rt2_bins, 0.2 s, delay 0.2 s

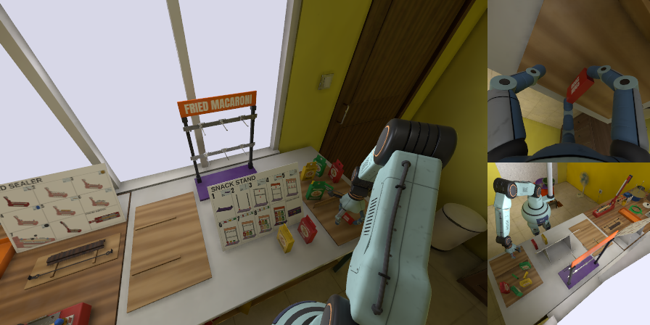R 304 -421 839, -9 -2 -100, 12 -99 1, 71, tips 0 -48 147, 36 20 147, -37 20 147. Base. Camera 48 180 1578, 70 -26 -66, -35 -94 0

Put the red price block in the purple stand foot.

0 149 125 166 117 120 140 154 128 128 128 128 128 128 128 128 128 128 128 128
